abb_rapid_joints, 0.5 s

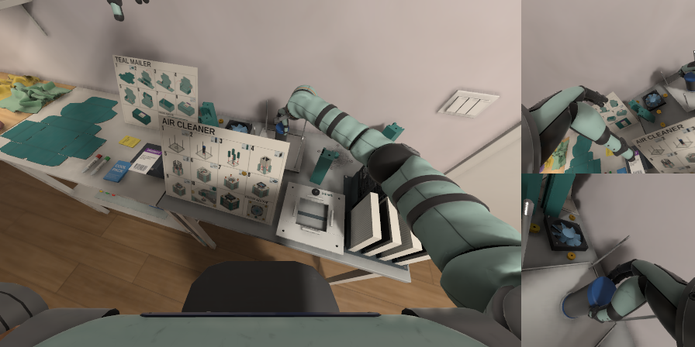R joints 67 24 -51 56 62 -67 48, 663 -88 130, 0 0 -100, 97 23 0, 50, tips 13 8 104, 18 70 105, 4 69 106. L joints 114 71 -69 92 124 -107 81, 516 222 532, 0 0 -100, -100 0 0, 81, tips 13 10 103, 18 -89 104, 3 -90 105. Torso joints 306. Base. Head 0 52. Camera 103 1 620, 57 0 -82, 0 -100 0
T_ROB_R: MoveAbsJ [67.2,23.8,-50.6,55.6,62.3,-67.0,47.6], vmax, fine, tool0;
T_ROB_R: g_MoveTo 49.8;
T_ROB_R: Set_thumb [13.3,7.5,104.5];
T_ROB_R: Set_index [18.5,70.3,105.1];
T_ROB_R: Set_middle [3.6,69.4,105.5];
T_ROB_L: MoveAbsJ [113.6,71.1,-69.1,91.7,123.9,-107.2,81.1], vmax, fine, tool0;
T_ROB_L: g_MoveTo 80.6;
T_ROB_L: Set_thumb [12.8,10.4,103.3];
T_ROB_L: Set_index [17.8,-89.0,104.3];
T_ROB_L: Set_middle [3.4,-89.5,105.2];
Set_torso [306.0];
Set_base [0.0,0.0,0.0];
Set_head [0.0,51.5];

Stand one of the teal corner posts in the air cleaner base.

T_ROB_R: g_MoveTo 68.4;
T_ROB_R: Set_thumb [13.3,-1.5,104.5];
T_ROB_R: Set_index [18.1,79.9,105.1];
T_ROB_R: Set_middle [3.6,79.3,105.5];
Set_head [-0.1,51.4];
